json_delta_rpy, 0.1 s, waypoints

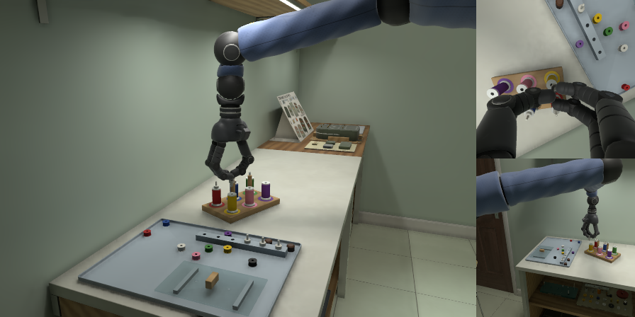R 792 -599 131, 1 2 -100, 61 79 2, 0, tips 0 -11 159, 15 9 160, -15 5 159. Base. Camera 408 299 450, 36 -90 -26, -93 -37 -1

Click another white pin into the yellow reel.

{"arm": {"position": {"x": 5.6, "y": -12.5, "z": -7.0}, "rotation": {"roll": -0.3, "pitch": -0.3, "yaw": 0.5}, "thumb": {"thumb_x": 0.0, "thumb_y": 1.8, "thumb_z": -1.1}, "index": {"index_x": 0.0, "index_y": -3.1, "index_z": -2.1}, "middle": {"middle_x": 0.0, "middle_y": 0.1, "middle_z": 0.1}}, "base": {"forward": -0.2, "left": 0.6, "turn_left": 0.0}}
